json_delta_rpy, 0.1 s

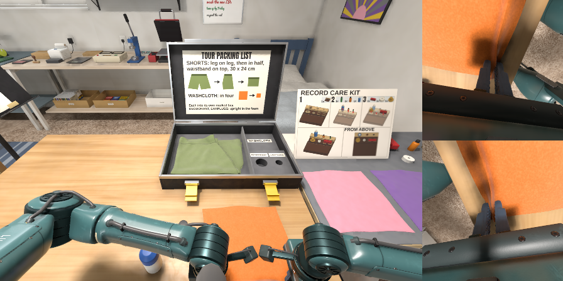R 253 -196 796, 0 0 -100, 100 -1 0, 10. L 251 0 795, 0 -1 -100, -100 0 0, 9. Base. Head 0 38. Camera 115 0 1349, 79 0 -61, 0 -100 0

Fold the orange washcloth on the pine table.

{"right": {"position": {"x": 1.0, "y": -0.5, "z": 0.4}, "grip": 0.08}, "left": {"position": {"x": 1.2, "y": 0.4, "z": 0.4}, "rotation": {"roll": -0.1, "pitch": 0.2, "yaw": 0.0}, "grip": 0.07}}
